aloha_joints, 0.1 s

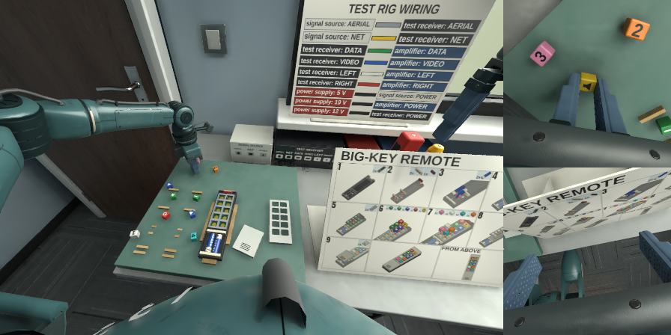R joints 126 63 -93 106 -65 113 -133, 379 -307 346, 1 1 -100, 0 -100 -1, 110. L joints 95 37 -115 73 101 -70 -18, 556 265 47, 0 0 -100, -78 -63 0, 17. Torso joints 322. Base. Camera 111 10 495, 72 9 -68, 12 -99 0
[1.660, 0.650, -2.008, 1.272, 1.761, -1.229, -0.319, 0.16, 2.192, 1.102, -1.615, 1.843, -1.140, 1.965, -2.317, 1.00, 0.322, 0.000, 0.000, 0.000]

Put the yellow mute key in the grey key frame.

[1.663, 0.650, -2.009, 1.274, 1.760, -1.232, -0.316, 0.12, 2.192, 1.102, -1.615, 1.843, -1.140, 1.965, -2.317, 1.00, 0.322, 0.000, 0.000, 0.000]
